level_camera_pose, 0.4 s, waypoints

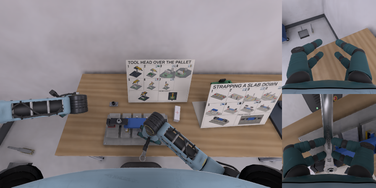R 46 691 168, -3 100 1, -92 -3 38, 9, tips 19 -14 108, 19 12 108, -19 13 108, -19 -14 107. L -389 558 293, -69 65 32, 42 0 91, 30, tips 18 23 131, 19 -23 131, -19 -23 131, -19 23 131. Base. Head 0 57. Camera 1588, 0 84 54, 100 0 0
R512673292497600501408497538009t500500500i500500500m500500500r500500500 L403640323431565532542500591030t500500500i500500500m500500500r500500500 B500500500 E500500

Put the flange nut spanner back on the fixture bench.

R513673291497600501406497534000t500509493i499487487m499485486r499515488 L402640323431565532542500591030
